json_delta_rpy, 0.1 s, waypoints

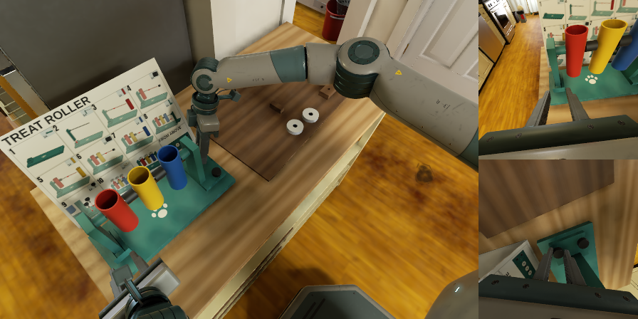R 757 -17 920, -7 29 -95, -87 46 20, 28. L 627 314 988, 74 -1 -67, -1 -100 0, 40. Base. Camera 358 244 1623, 37 -40 -84, -73 -68 0

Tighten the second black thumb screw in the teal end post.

{"right": {"position": {"x": -0.9, "y": 0.4, "z": 0.1}, "rotation": {"roll": 0.4, "pitch": 0.2, "yaw": 0.2}, "grip": 0.19}, "left": {"position": {"x": 0.1, "y": 0.5, "z": -0.2}, "rotation": {"roll": 0.1, "pitch": -0.3, "yaw": -0.5}}}
